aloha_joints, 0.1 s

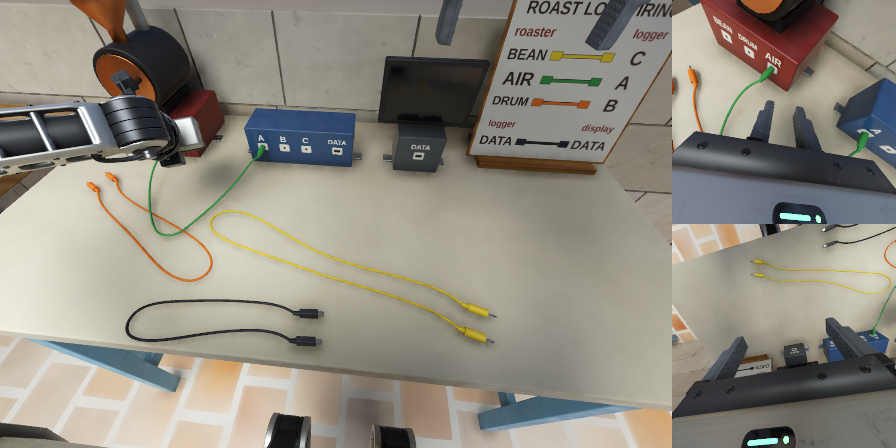R joints 142 29 -110 92 -46 97 -122, 386 -116 348, 0 0 -100, 0 100 0, 110. L joints 85 63 -98 106 -147 67 86, 562 364 88, 69 33 -64, 43 -90 0, 28. Torso joints 395. Base. Head 5 50. Camera 117 7 414, 64 6 -77, 10 -100 0
[1.484, 1.096, -1.718, 1.856, -2.566, 1.169, 1.503, 0.26, 2.477, 0.500, -1.921, 1.600, -0.794, 1.693, -2.135, 1.00, 0.395, 0.000, 0.000, 0.000, 0.095, 0.872]

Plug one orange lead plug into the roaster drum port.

[1.464, 1.136, -1.698, 1.808, -2.570, 1.217, 1.541, 0.26, 2.477, 0.499, -1.922, 1.601, -0.794, 1.692, -2.135, 1.00, 0.395, 0.000, 0.000, 0.000, 0.095, 0.872]
